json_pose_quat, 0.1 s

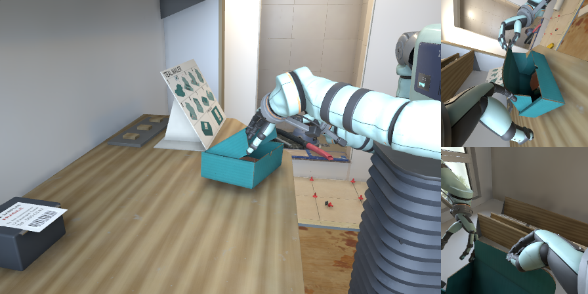R 444 7 177, 87 46 -17, 19 1 98, 0, tips 17 43 101, 17 53 105, 2 49 106. L 537 168 157, 49 -11 -86, -9 98 -17, 68, tips 12 -5 104, 18 -73 105, 13 -97 104. Base. Camera 525 897 416, 10 -93 -35, -99 -11 0
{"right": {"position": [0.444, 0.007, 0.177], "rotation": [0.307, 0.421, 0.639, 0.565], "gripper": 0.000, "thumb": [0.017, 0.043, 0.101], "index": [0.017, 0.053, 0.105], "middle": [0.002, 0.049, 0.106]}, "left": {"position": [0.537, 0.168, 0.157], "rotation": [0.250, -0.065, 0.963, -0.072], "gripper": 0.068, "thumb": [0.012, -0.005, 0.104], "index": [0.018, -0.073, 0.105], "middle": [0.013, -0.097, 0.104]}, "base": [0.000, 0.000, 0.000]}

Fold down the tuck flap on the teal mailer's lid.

{"right": {"position": [0.440, 0.005, 0.176], "rotation": [0.305, 0.421, 0.639, 0.566], "thumb": [0.016, 0.060, 0.091], "index": [0.017, 0.033, 0.098], "middle": [0.004, 0.039, 0.100]}, "left": {"position": [0.574, 0.150, 0.146], "rotation": [0.175, -0.074, 0.980, -0.055], "gripper": 0.043, "index": [0.018, -0.074, 0.105], "middle": [0.002, -0.048, 0.096]}}
